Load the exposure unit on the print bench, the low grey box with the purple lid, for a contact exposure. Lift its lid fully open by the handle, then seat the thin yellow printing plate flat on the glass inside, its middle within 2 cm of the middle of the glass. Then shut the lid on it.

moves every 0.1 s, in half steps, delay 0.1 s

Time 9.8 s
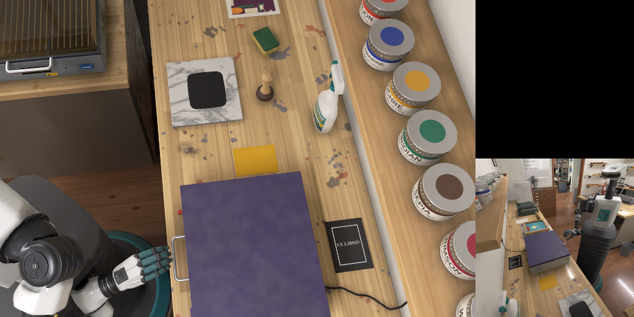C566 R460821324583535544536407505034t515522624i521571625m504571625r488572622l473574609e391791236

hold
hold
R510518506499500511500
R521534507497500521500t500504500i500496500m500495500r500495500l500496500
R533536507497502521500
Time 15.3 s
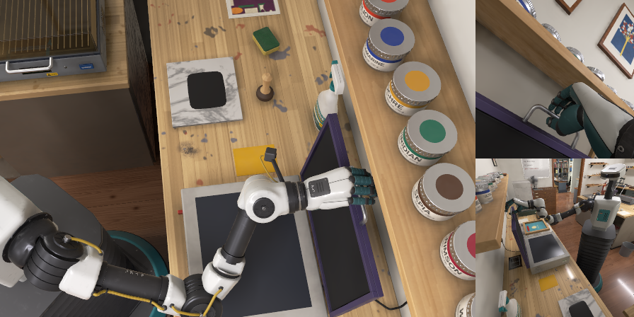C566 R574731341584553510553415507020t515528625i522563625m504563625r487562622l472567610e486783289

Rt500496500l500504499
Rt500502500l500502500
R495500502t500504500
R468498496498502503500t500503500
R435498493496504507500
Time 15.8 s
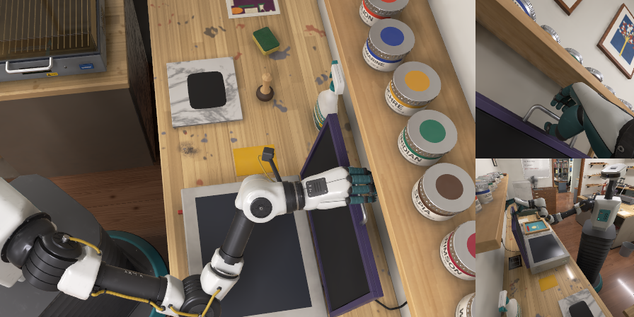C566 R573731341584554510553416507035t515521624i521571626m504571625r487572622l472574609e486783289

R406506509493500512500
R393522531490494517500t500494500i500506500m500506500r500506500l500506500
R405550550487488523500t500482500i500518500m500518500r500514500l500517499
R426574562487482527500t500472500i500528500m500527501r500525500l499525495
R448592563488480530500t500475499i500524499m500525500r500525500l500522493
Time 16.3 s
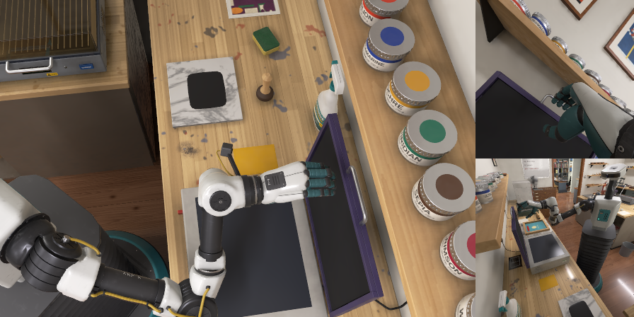C566 R549740347575566509564425517058t515511625i521584626m504584626r487582622l472586609e484787288

R462600559489482528500t500482498i500513498m500517499r500519499l500513494
R466608559489482528500i500507498
R471606559489482528500i500504499r500504499l500502499
R473608560488482530500r500502500
R473608560489482528500m500501500
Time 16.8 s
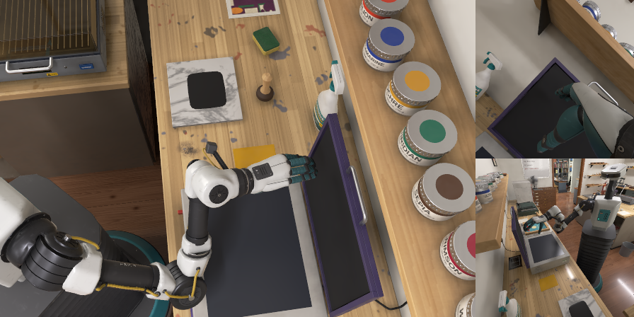C566 R539771364551585512577448537096t515487623i521606624m504606625r487606621l472605602e473805305

R474608559490482526500
R473608556488482525500
R473608556488482525500
R470608557488484525500
R467610555491484525500
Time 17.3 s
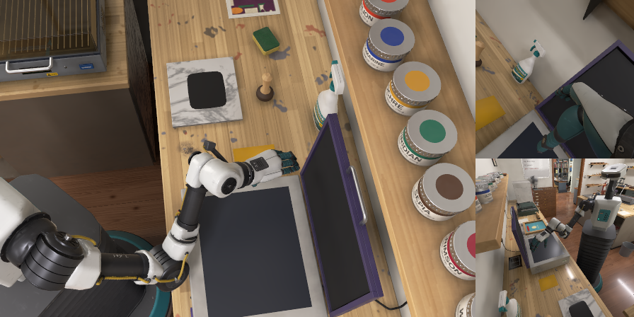C566 R532798377530595509579470553096t515487623i521606624m504606625r487607622l472605602e463814314

R463608553489484524500
R461608549489484524500
R458606550489484524500
R456604549490484522500
R456600546491484520500
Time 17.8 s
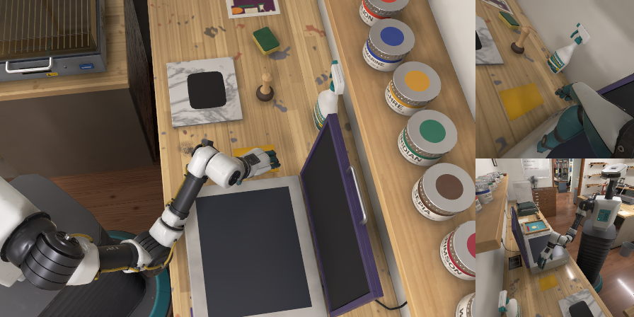C566 R522828390508600502575493566096t515487623i521606624m504606625r487607622l472605602e451819324

R457598535492486518500
R503498499500500500500t516507505
R512486486507506492500t527511509
Rt524512507
Rt505503501
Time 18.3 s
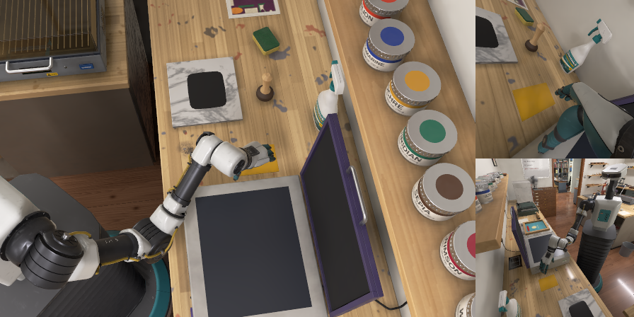C566 R520832395500600496571503570096t516489623i521606624m504606625r487607622l472604602e451817332

Rt498498499
Rt496497499
R497494501t516510502i501507497m500504500
Rt548540496i503520489m500517497r499508497l499502499
Rt557570477i504528482m500530491r498516493l495506496
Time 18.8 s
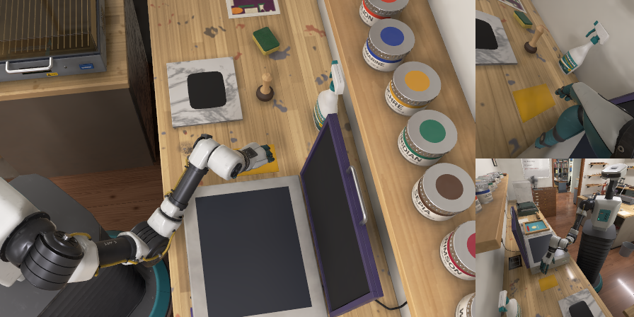C566 R519831395502600499572499570096t539502625i522612622m504613625r487609621l472605602e449818331

Rt533587458i505531476m500537481r496530483l492512490
Rt496575456m500528481r497523486l491513488
Rt480546472i502511489r497519485l492513487
Rt482520488i501504495m501506494r499508492
Rt491507496i500503496r499505494
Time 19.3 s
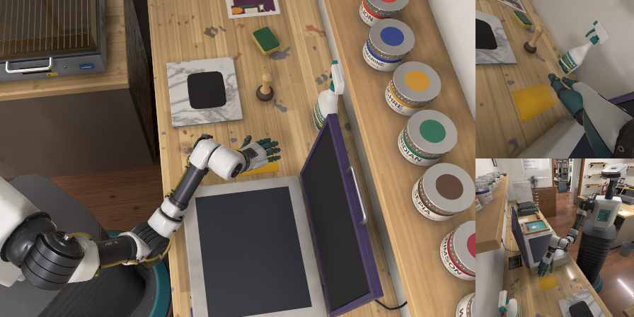C566 R520831395502600499572499570033t563599576i527641600m504652604r483642602l461620590e449818331

R495504502t494503499m500501499l499502497
R484526507497500505500i500503496
R476552514493500508500r500501499l500500499
R470568520492500509500l500500499
R471572518491498511500l500500499
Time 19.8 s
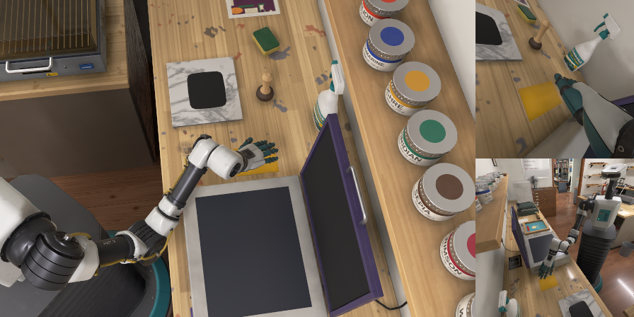C566 R516841398497600495572505570029t555604574i526641600m504654602r482645597l460620589e445819333

R479564513492498509500l500500499
R487552506494500506500l500503496
R494542503495502504500
R496532500495500504500
R493522501495500504500l499503496
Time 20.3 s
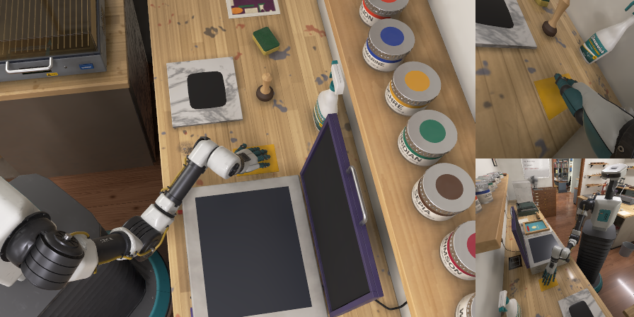C566 R513855399491599489571514569029t555604574i526641600m504654602r482645597l461620589e443820335

R486514501496498502500
R468504500499490502500
R445502499498480503500
R431500500500470504500m502497503
R424498501499462506500i500502497
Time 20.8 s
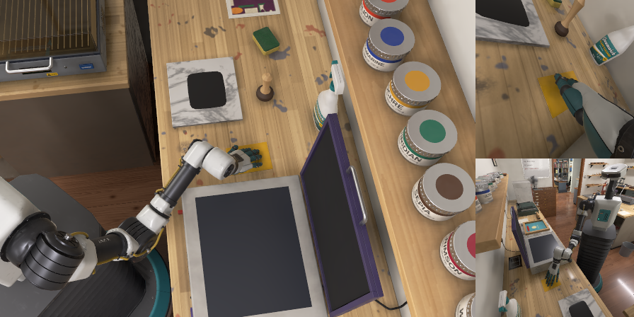C566 R505857400490599487564516575030t555604574i526641600m503656599r482645597l461620589e439821335

R420498496499458506500m503496504
R419498493498456508500
R421498490498456508500
R426498485496456507500i501503496
R432498482495456509500m502497504
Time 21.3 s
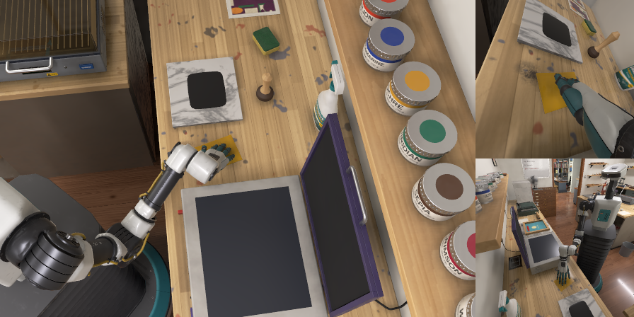C566 R486856398492598484531517593029t555604574i526641601m504655600r482645597l461620589e430825332

R435498481495454509500
R438498479494454510500m502496505
R441498478494456510500m501495506
R444500477496460511500
R447502479495464509500m501495506
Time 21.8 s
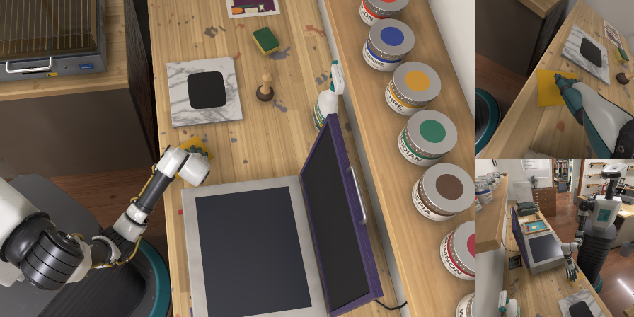C566 R471855393493598480492520598029t555604574i527641600m505655600r482645597l460620588e424827329

R457502483495470509500m501494506
R464502486494476506500
R476500489495484504500m501494506
R484494491495490504500
R492476493500494504500m502494506
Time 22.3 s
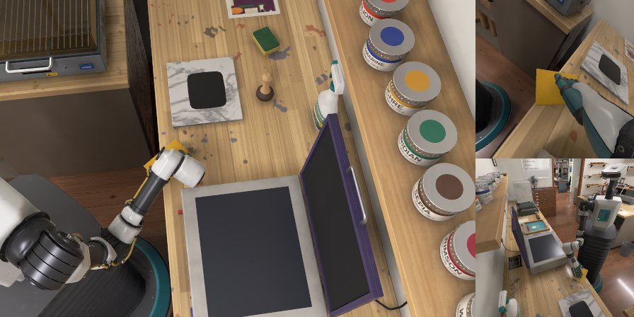C566 R463855390493597478471519594028t555604574i527641600m504653602r482645597l460621588e421828329

R492454493507496504500m501496505
R480432491517496507500m500501499
R466424487524496511500m499505496
R461430487525496512500m499504495
R463446488522496510500
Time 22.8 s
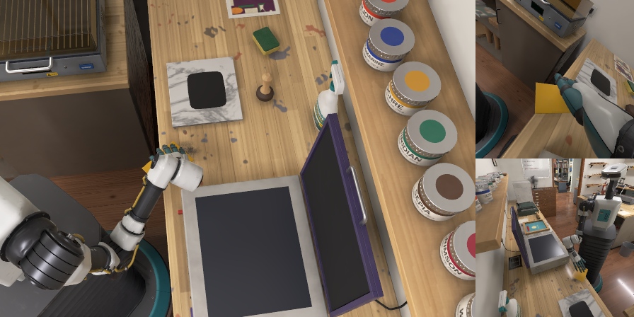C566 R458841388487599491467504594028t555604574i527641600m505652604r482645597l460621588e424829324

R476470493512498507500
Rm500499500
Rm500503496
hold
Rt501500500l500500499
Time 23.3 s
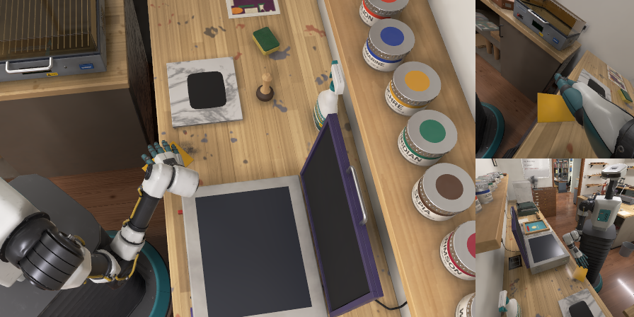C566 R454836387483599498466496594026t555604574i527641600m505649607r482645597l460621588e425830318

Rt513490506i499497503m500503496r500499501
Rt523465522i497485513m500491507r501493507l501501499
Rt511435539i496477518m499474515r502487512l503497503
Rt474414544i496472517m499462516r504472519l507491509
Rt445419528l509489510
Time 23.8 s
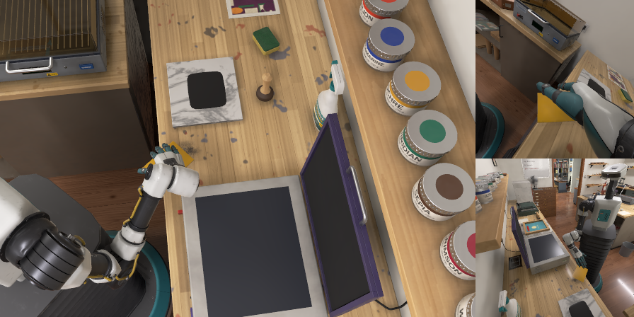C566 R454836387483599498466496594054t575557606i523620617m504631621r484635607l463617593e425830318

Rt451452511r502484508l506493505
Rt473473498m500494500r501488505l504495504
Rt487489497l502497502
R495498502503500499500t493505499i500494501m500491500r501487502l501494504
R477498501514498503500t495512500i500488501m500487500r501486501l501491505
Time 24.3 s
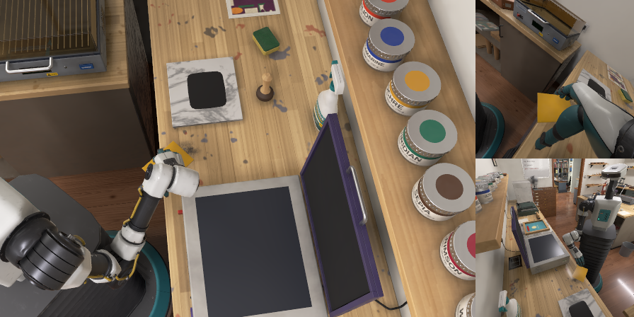C566 R454836387483599498466496594096t518489624i521606624m504607625r487608621l471604602e425830318

R457500499527496506500t498514500i500486500m500487500r500488500
R440504496537496507500t499512500i500488500m500488500r500488500l501492504
R436508496539498508500t500513500i500487500m500488500r500489500l501490503
R439512498539500508500t500513500i500487500m500488500r500488500l500490502
R450512499535502506500t500512500i500488500m500488500r500488500l500486501
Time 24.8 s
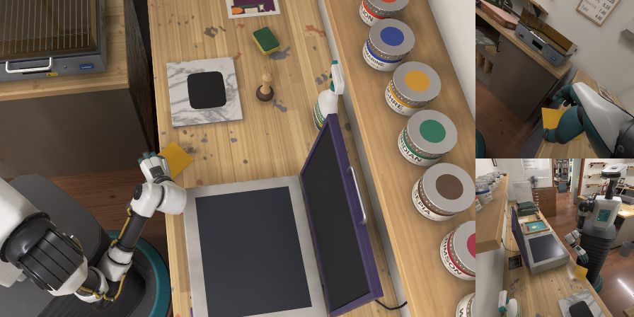C566 R441837387478594525464469588059t515511624i521584625m504586625r488587622l473589609e417832304

R462512499531502506500t500510500i500488500m500488500r500488500l500488500
R469514498527502506500t500508500i500495500m500489500r500489500l500489500
R478514499523502504500t500502500i500495500m500495500r500495500l500495500
R482514499519504504500t500502500m500497500r500496500l500497500
R487516499517506503500t500502500
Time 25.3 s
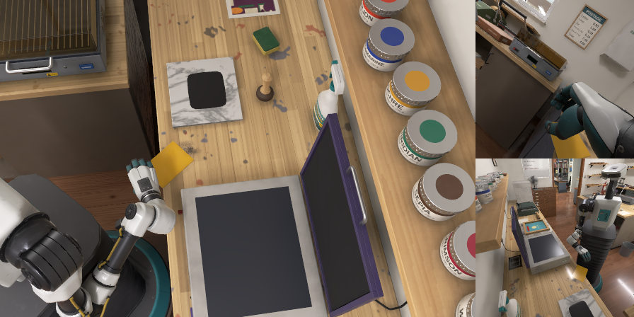C566 R433840388475584548468446578033t515523624i521571625m504571625r488571622l472573609e407830288

R488520500514508503500t501511498i500494499m500497499r500499500
R490524501514510503500t500504500i500498500m500499500l500499500
R490526501514510503500t500498500i500501500
R491526500514512503500
R491526500511514504500
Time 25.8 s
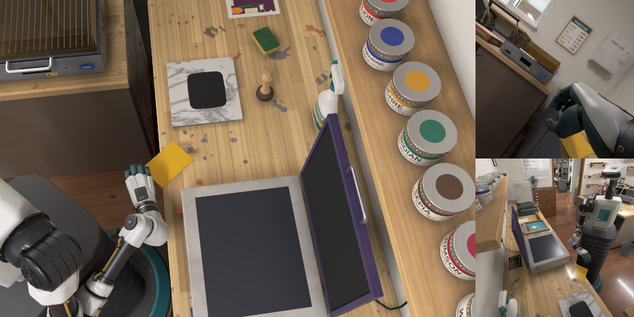C566 R430846388477576561476435572027t515527624i521568625m504569625r488570622l472572609e402828280

R491528500511514504500
R495528502510514503500
R502528504511516501500
R510526510510516499500
R520520521509514500500
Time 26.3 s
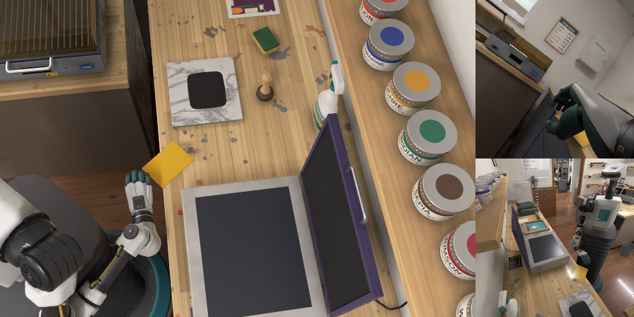C566 R430854388484569571487427567030t515524624i521569625m504569625r488570622l472572609e397825276

R529512530507510499500
R538508535503508499500
R544504536501508498500t500504500i500496500m500495500r500495500l500495500
R546500537498506496500
R545498535497506498500i500496500m500495500r500495500l500495500
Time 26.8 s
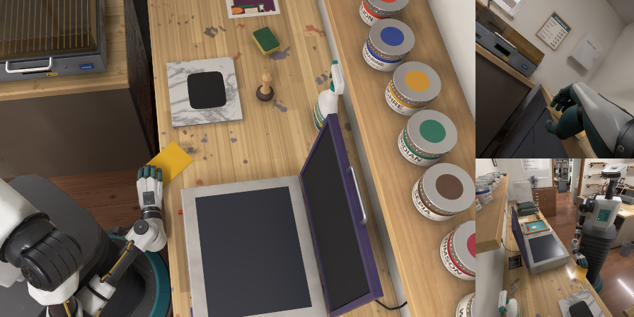C566 R439857396491566575492425565026t515526624i521567625m504566625r488568622l472569609e401828281

R527498522t500503500i500496500m500495500r500495500l500495500
R509498508498502499500t500498500i500496500m500495500r500495500l500495500
R499498502i500496500m500495500r500494500l500495500
Ri500496500m500495500r500494500l500495500
Ri500496500m500495500r500494500l500495500
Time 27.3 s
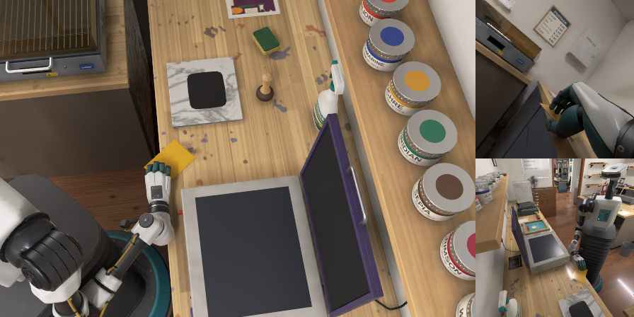C566 R444857399493567574493426567018t515527624i521561625m504559625r488559622l472561609e405829285

Ri500495500m500500499r500494500l501494500
Ri500495500m500501499r500495500l501494500
Ri500495500
Rt500506499i500498499m500498500r500498499l500499500
Rt501508499i500497499
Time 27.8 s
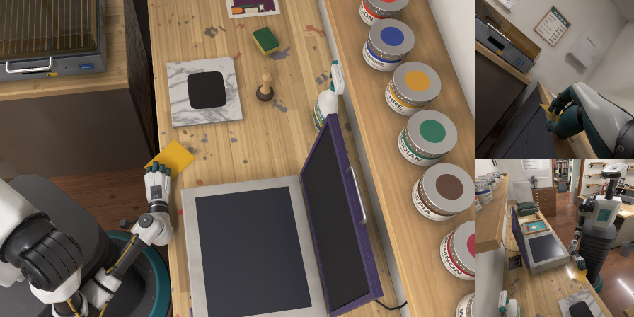C566 R444856399493567574493426566016t515526624i521555626m504559625r487553623l473553609e404829285

Rt501508499i499497499m500496500r500497499l500499500
R499494502t500506499i499495498m500497499
R499468502502500501500t500507499i499494498m500496499r501497499
R501442503505500503500t500509498i500494498m501495499r501496498l500499500
R501432503505500503500t500509498i500495498l500499500
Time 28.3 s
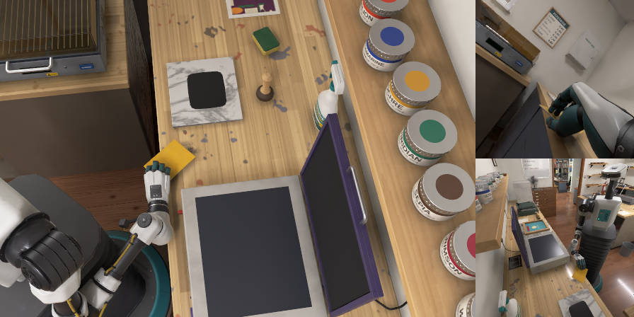C566 R444852399493566575493425565007t515532624i520553625m504554624r487552622l473552609e404829285

R503430502503500502500t500508498i500494498m500497499r500499500l500498500
R510426503502502501500t500508498i500493498
R518420505503504499500t501509498m500498499
R524414507503504499500t501510497i499492497m500497499r500499499l500498500
R527406509504506498500t501511497i499491497m500496499r500498499
